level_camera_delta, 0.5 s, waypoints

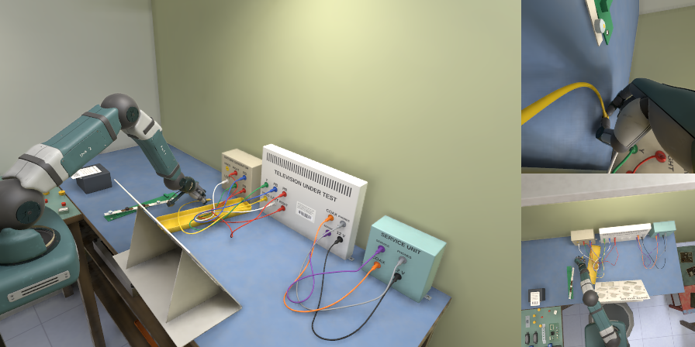R -190 717 1216, 64 74 18, -26 0 96, 1, tips 18 33 107, 19 54 109, 6 44 63. Base. Camera 720, 2 43 90, 100 -5 0

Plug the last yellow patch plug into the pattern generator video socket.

R485501490500499500499t500505496i502490494m500501499 B500500500
